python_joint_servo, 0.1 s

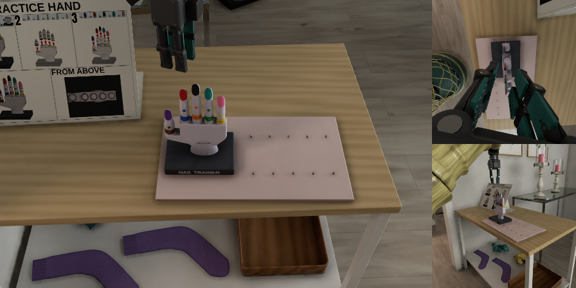R joints 132 12 51 73 -43 -81 -4, 845 -5 315, 1 0 -100, 71 -70 1, 28. Torso joints 483. Camera 156 228 869, 61 -27 -74, -42 -91 -1
arm.servo_j([2.298, 0.214, 0.883, 1.269, -0.747, -1.411, -0.065])
arm.gripper.move(0.028)
torso.move(0.483)

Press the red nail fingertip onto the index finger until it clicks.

arm.servo_j([2.347, 0.236, 0.894, 1.302, -0.732, -1.442, -0.054])
arm.gripper.move(0.067)
